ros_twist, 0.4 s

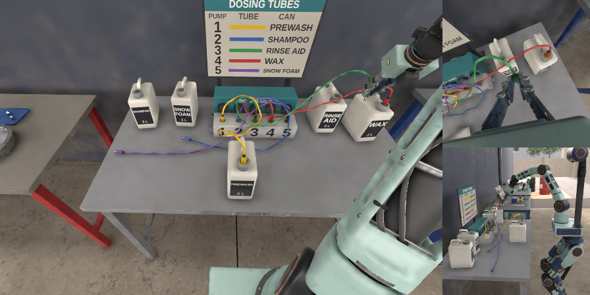R 605 -339 1062, 50 -6 -86, -11 -99 1, 14. Base. Camera -2 137 1450, 66 2 -75, 3 -100 0

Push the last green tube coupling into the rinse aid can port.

twist: {linear: {x: 0.073, y: 0.060, z: 0.008}, angular: {x: -0.12, y: -0.47, z: -0.52}}
gripper: {position: 0.000}
cmd_vel: {linear: {x: 0.000, y: 0.000}, angular: {z: 0.000}}
